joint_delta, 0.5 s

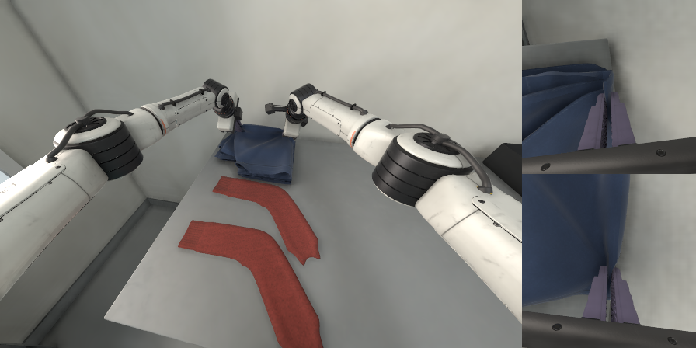R joints 88 -6 -88 24 69 -50 -49, 797 -30 82, 66 11 -74, 75 -12 65, 7. L joints 88 11 -88 34 72 -49 113, 815 168 82, 67 -6 -74, 74 -7 67, 7. Torso joints 266. Base. Head 6 43. Camera 153 8 440, 73 7 -68, 10 -100 0

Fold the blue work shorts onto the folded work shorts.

R493454519401520525439501 L492475508450507516470497 B500500500 E501500
